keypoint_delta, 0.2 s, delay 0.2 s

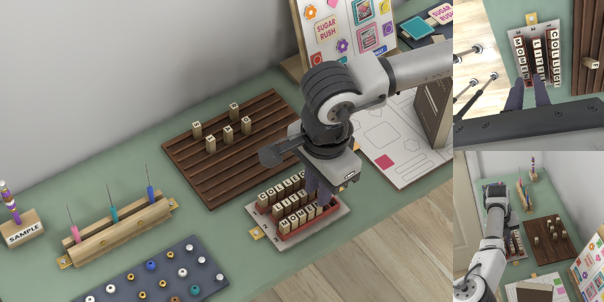R 119 949 653, 0 100 0, -57 0 82, 19. Camera 1769, -2 79 61, 100 2 0

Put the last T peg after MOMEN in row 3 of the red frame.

R440489546513499519485499484
